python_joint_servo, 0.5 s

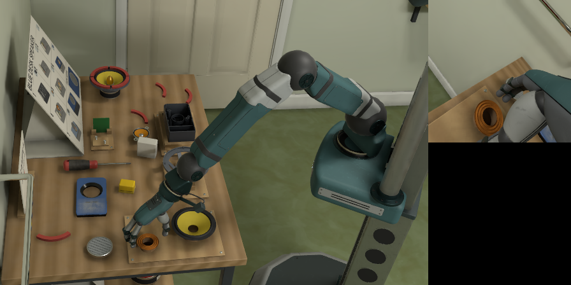R joints -47 47 92 4 0, 489 485 38, 0 0 -100, 68 73 0, 78, tips 15 0 124, 24 93 126, 6 93 125. Torso joints 613. Base. Camera 38 1463 1278, 23 -74 -64, -92 -38 10
arm.servo_j([-0.822, 0.827, 1.608, 0.061, -0.003])
arm.gripper.move(0.078)
arm.move_thumb(0.015, 0.000, 0.124)
arm.move_index(0.024, 0.093, 0.126)
arm.move_middle(0.006, 0.093, 0.125)
torso.move(0.613)
base.move(0.000, 0.000, 0.000)

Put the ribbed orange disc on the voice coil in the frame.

arm.servo_j([-0.823, 0.860, 1.598, 0.037, -0.001])
arm.gripper.move(0.074)
arm.move_thumb(0.015, 0.005, 0.124)
arm.move_index(0.024, 0.090, 0.126)
arm.move_middle(0.006, 0.090, 0.125)
